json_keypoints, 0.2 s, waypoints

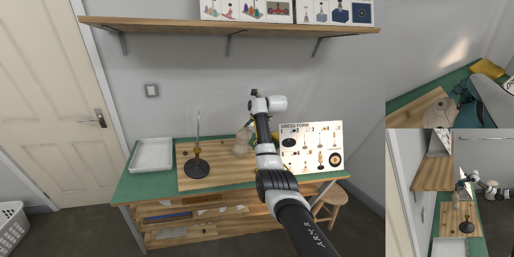R 707 -454 270, 41 29 -86, 56 -83 -1, 37, tips 15 11 124, 15 82 126, 6 43 75, -10 40 66, -21 39 60. Base. Camera 124 -20 612, 85 -15 -51, -17 -99 1
{"arm": {"points": [656.9, -488.9, 373.3, 690.7, -430.5, 270.0, 722.6, -477.5, 269.5], "thumb": [15.0, 11.0, 124.3], "index": [15.0, 82.2, 125.5], "middle": [6.0, 43.5, 74.6], "ring": [-9.7, 40.1, 66.3], "little": [-21.4, 39.2, 60.0]}, "base": [0.0, 0.0, 0.000]}

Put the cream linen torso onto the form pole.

{"arm": {"points": [659.7, -510.5, 364.2, 701.2, -453.5, 263.1, 729.6, -502.3, 263.0], "thumb": [14.9, 11.0, 124.3], "index": [15.3, 82.3, 125.5], "middle": [6.0, 43.5, 74.1], "ring": [-9.7, 40.0, 65.6], "little": [-20.7, 39.2, 59.7]}, "base": [-0.1, 0.0, -0.001]}
